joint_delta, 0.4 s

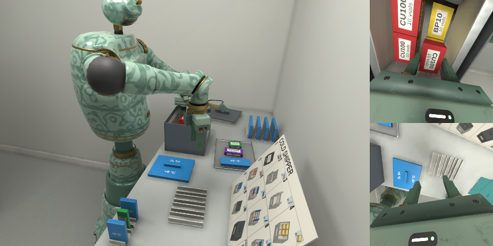R joints 117 66 -123 116 121 -91 53, 397 -331 1092, 0 0 -100, 36 -93 0, 56. L joints 49 29 -67 122 109 -137 34, 326 98 996, -1 -1 -100, -99 14 1, 51. Torso joints 440. Base. Camera 402 -1016 1498, -6 90 -44, 100 8 2

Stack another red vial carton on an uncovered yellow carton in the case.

L459495504489443516467498 B500500500
